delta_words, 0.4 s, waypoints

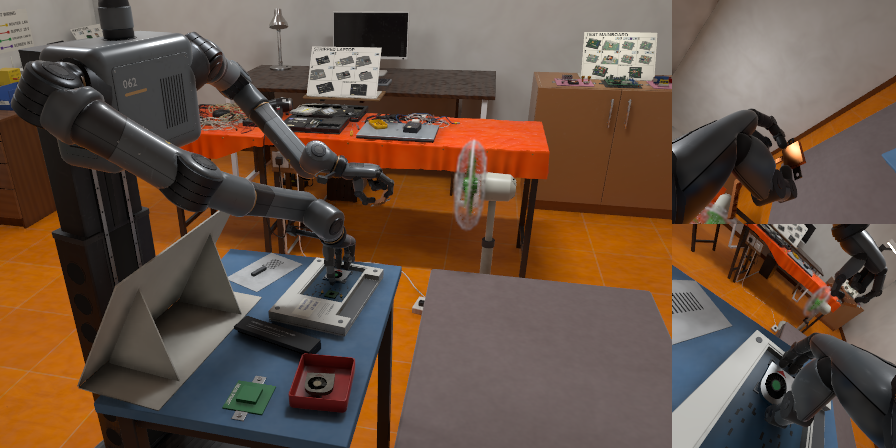R -10 747 1321, 2 100 0, 35 -1 94, 59, tips 16 8 124, 27 83 125, 6 84 124, -14 43 56. L 116 637 1531, 47 88 -1, -88 47 4, 14, tips 17 -25 108, 26 -67 110, 6 -45 63, -14 -43 57. Base. Camera 1558, -1 42 91, 100 2 0

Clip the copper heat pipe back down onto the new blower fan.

R left 1 up 4 away 5 tipaway 7 cw 1 tipright 2 open 4t500500500i500501500m500509501r500500500 L away 1 close 14t503479490i498522486m500500500r500500501
